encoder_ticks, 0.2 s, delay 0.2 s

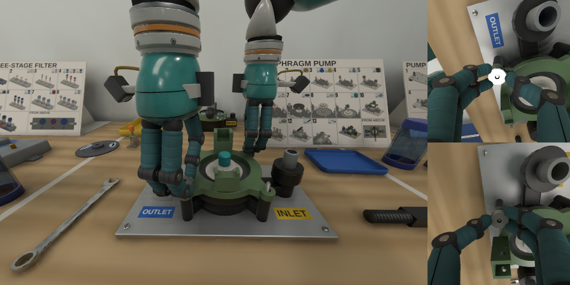R joints 100 45 -88 94 -83 76 70, 477 -79 85, 1 1 -100, -100 3 -1, 15, tips 0 -18 145, 12 15 146, -12 15 146. L joints 104 44 -89 115 -85 73 74, 360 40 85, -1 -1 -100, 96 -29 0, 16, tips 0 17 145, 12 -17 146, -12 -15 146. Torso joints 478. Base. Head 0 25. Camera 201 0 214, 91 0 -42, 0 -100 0
3191,2563,1046,3116,1107,2913,2844,15,0,-18,145,12,15,146,-12,15,146,3230,2552,1032,3362,1084,2881,2895,16,0,17,145,12,-17,146,-12,-15,146,478,0,0,2048,2048,2334

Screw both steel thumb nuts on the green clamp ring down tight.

3200,2567,1034,3121,1114,2903,3284,14,0,-19,145,12,16,146,-12,16,146,3218,2548,1049,3360,1078,2900,2459,14,0,18,145,12,-18,146,-12,-16,146,478,0,0,2048,2049,2333
